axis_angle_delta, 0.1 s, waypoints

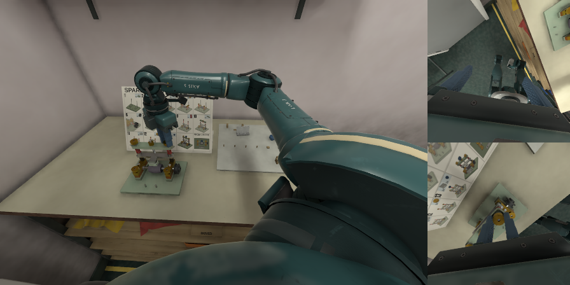R 496 -195 1004, 0 1 -100, -99 -15 0, 23. L 305 177 1165, 0 0 -100, 0 -100 0, 110. Base. Head -42 40. Camera 92 -57 1327, 57 -51 -64, -67 -74 0

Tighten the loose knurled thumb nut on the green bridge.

right position: 0.0 0.0 0.1; rotation: 0.13 0.14 -0.98 0.5; gripper: 0.0
base: 0.0 0.0 0.0
head: 0.1 0.0
